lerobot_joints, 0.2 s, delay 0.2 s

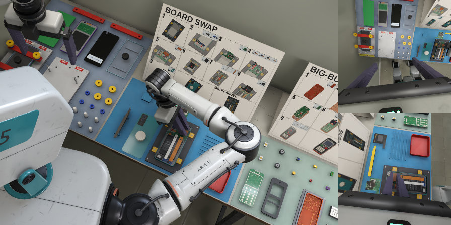R joints 92 46 -105 107 -98 101 -14, 412 -310 890, -11 -41 -91, -97 25 0, 12. L joints 131 25 -103 88 127 -97 61, 428 106 1168, 0 0 -100, 0 -100 0, 128. Torso joints 363. Base. Camera -85 -278 2031, 43 2 -90, 20 -98 7
{"right_j1.pos": 92.2, "right_j2.pos": 45.9, "right_j3.pos": -104.6, "right_j4.pos": 106.8, "right_j5.pos": -98.5, "right_j6.pos": 101.3, "right_j7.pos": -14.2, "right_grip.pos": 9, "left_j1.pos": 131.5, "left_j2.pos": 25.3, "left_j3.pos": -102.9, "left_j4.pos": 87.9, "left_j5.pos": 126.9, "left_j6.pos": -97.5, "left_j7.pos": 60.8, "left_grip.pos": 100, "t1.pos": 363.3, "forward.pos": 0.0, "left.pos": 0.0, "turn_left.pos": 0.0}

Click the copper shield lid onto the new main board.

{"right_j1.pos": 92.5, "right_j2.pos": 46.7, "right_j3.pos": -104.7, "right_j4.pos": 107.6, "right_j5.pos": -99.0, "right_j6.pos": 101.2, "right_j7.pos": -15.4, "right_grip.pos": 7, "left_j1.pos": 131.5, "left_j2.pos": 25.3, "left_j3.pos": -102.9, "left_j4.pos": 87.9, "left_j5.pos": 126.9, "left_j6.pos": -97.5, "left_j7.pos": 60.8, "left_grip.pos": 100, "t1.pos": 363.3, "forward.pos": 0.0, "left.pos": 0.0, "turn_left.pos": 0.0}
